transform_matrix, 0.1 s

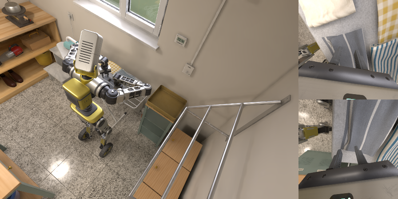R 292 -81 931, 6 -3 -100, 91 41 5, 39. L 349 140 941, 1 1 -100, 88 -48 1, 39. Base. Camera -460 -696 2195, 56 21 -80, 56 -81 18
right matrix: -0.407 0.911 0.065 0.292 0.912 0.409 -0.032 -0.081 -0.056 0.046 -0.997 0.931; gripper: 0.039
left matrix: 0.482 0.876 0.012 0.349 0.876 -0.482 0.006 0.140 0.011 0.007 -1.000 0.941; gripper: 0.039
base: 0.000 0.000 0.000

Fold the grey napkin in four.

right matrix: -0.543 0.835 0.088 0.289 0.836 0.548 -0.037 -0.083 -0.079 0.053 -0.995 0.932
left matrix: 0.613 0.790 0.013 0.366 0.790 -0.614 0.013 0.120 0.018 0.003 -1.000 0.945
